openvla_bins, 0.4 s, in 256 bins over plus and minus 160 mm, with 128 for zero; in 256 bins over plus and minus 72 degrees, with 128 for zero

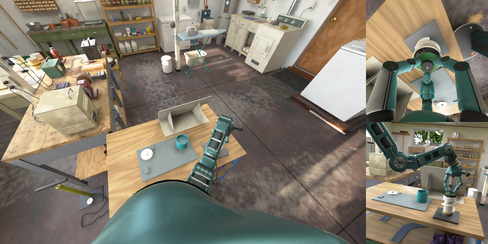R 244 103 801, 0 62 78, -63 60 -48, 34, tips 0 -25 152, 22 13 152, -22 13 152. Base. Camera 1713, 0 -63 -78

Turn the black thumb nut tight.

126 128 128 128 128 128 60 128 128 128 128 128 128 128 128 128 128 128 128
